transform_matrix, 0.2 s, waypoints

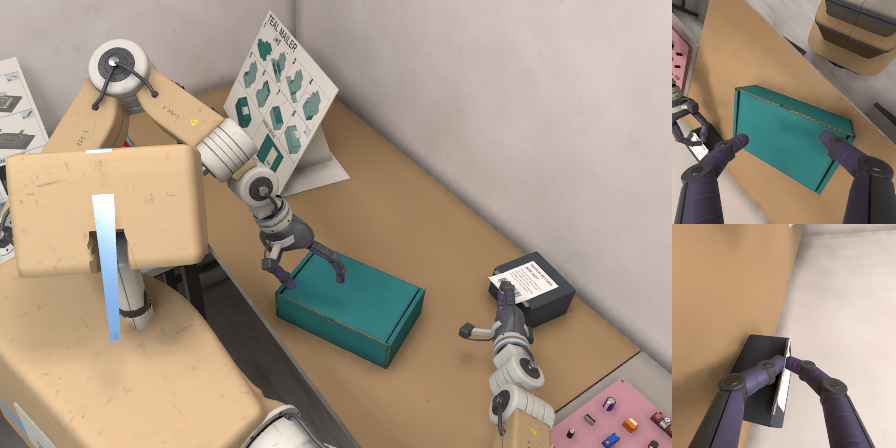R 652 -209 79, 82 53 -20, 17 11 98, 0, tips 0 -6 146, 0 7 146. L 381 35 158, 24 -34 -91, -43 80 -42, 81, tips 0 49 146, 0 -49 147. Base. Camera -194 -481 1019, 56 46 -68, 65 -76 3
right matrix: -0.545 0.173 0.821 0.652 0.839 0.110 0.533 -0.209 0.002 0.979 -0.205 0.079; gripper: 0.000; thumb: 0.000 -0.006 0.146; index: 0.000 0.007 0.146
left matrix: -0.870 -0.432 0.237 0.381 -0.491 0.800 -0.344 0.035 -0.041 -0.416 -0.909 0.158; gripper: 0.081; thumb: 0.000 0.049 0.146; index: 0.000 -0.049 0.147
base: 0.000 0.000 0.000

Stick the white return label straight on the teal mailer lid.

right matrix: -0.545 0.173 0.821 0.652 0.839 0.111 0.533 -0.209 0.002 0.979 -0.205 0.080; thumb: 0.000 0.020 0.128; index: 0.000 -0.030 0.119
left matrix: -0.870 -0.432 0.237 0.380 -0.491 0.800 -0.344 0.035 -0.041 -0.416 -0.909 0.158
